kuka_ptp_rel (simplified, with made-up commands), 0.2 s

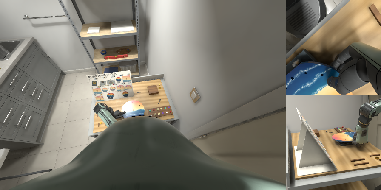R joints -43 14 73 -26 -97 -67, 459 170 61, 31 -85 -43, -14 40 -90, 2, tips 20 48 147, 31 69 150, 7 70 150, -13 52 68. Torso joints 823. Base. Camera 99 -2 968, 53 -2 -85, -4 -100 0

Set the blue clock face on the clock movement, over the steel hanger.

PTP_REL {A1 2.57, A2 -1.38, A3 3.80, A4 5.13, A5 0.64, A6 -2.79}
GRIP(0.0)
SET_thumb({thumb_x -0.5, thumb_y -1.2, thumb_z -0.3})
SET_index({index_x -0.3, index_y -1.3, index_z -1.3})
SET_middle({middle_x -0.2, middle_y -0.9, middle_z -1.1})
